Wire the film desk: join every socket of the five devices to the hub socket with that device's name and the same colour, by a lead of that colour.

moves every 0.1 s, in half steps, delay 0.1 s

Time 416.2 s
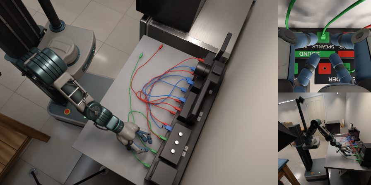C568 R508739285572560465569444545039t500469658i530500657m500528657r472500657e425643332

R478456593503468508500
R492462597503464510500
R498466597503462510500
R502470596503460510500
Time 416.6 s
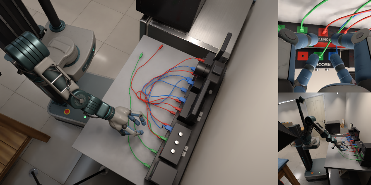C568 R502730304574564481561446558040t500470657i530500657m500529657r470500657e413634340

R504472598503460508500
R503476600501460508500
R501480600501460510500
R502484598499460510500
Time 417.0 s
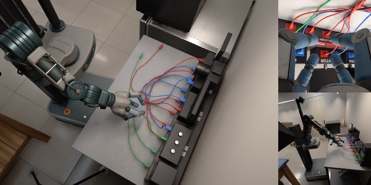C568 R502724325572569502546449573040t500470657i530500657m500529657r470500657e409630346

R502488598499460508500
R502492598499460508500
R502496598499462508500
R502500598497462508500
